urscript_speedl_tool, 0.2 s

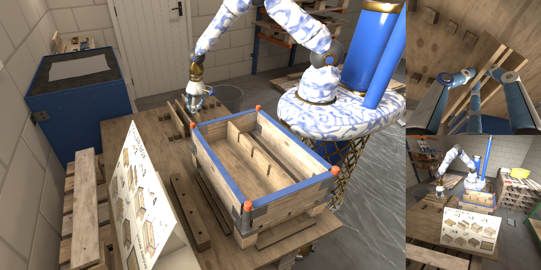R -60 566 949, -8 100 -4, -92 -9 -38, 15, tips 0 -4 146, 15 15 149, -16 15 150. Base. Camera 823, -3 60 80, 100 4 0

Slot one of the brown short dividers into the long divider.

speedl(in_tool([0.030, 0.010, -0.092, -0.01, -0.01, 0.15]), a=5)
rq_move(255)
set_thumb([0.000, 0.000, 0.000])
set_index([0.000, 0.000, 0.000])
set_middle([0.000, 0.000, 0.000])
set_base([0.000, 0.000, 0.00])
